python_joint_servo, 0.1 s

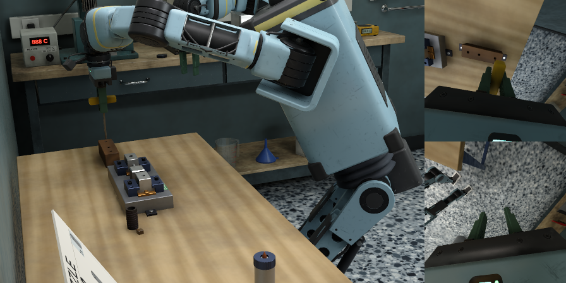R joints 136 55 -101 117 -77 90 -5, 442 -257 165, 0 -1 -100, 91 -42 0, 39. L joints 137 18 -118 72 -63 77 77, 598 127 142, 0 0 -100, 51 -86 0, 18. Torso joints 416. Base. Camera -73 1671 587, 21 -92 -32, -98 -21 -4
right.servo_j([2.378, 0.962, -1.770, 2.036, -1.350, 1.571, -0.082])
right.gripper.move(0.039)
left.servo_j([2.396, 0.307, -2.065, 1.258, -1.106, 1.348, 1.348])
left.gripper.move(0.018)
torso.move(0.416)
base.move(0.000, 0.000, 0.000)

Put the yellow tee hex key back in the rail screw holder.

left.servo_j([2.387, 0.312, -2.069, 1.262, -1.113, 1.338, 1.347])
left.gripper.move(0.013)
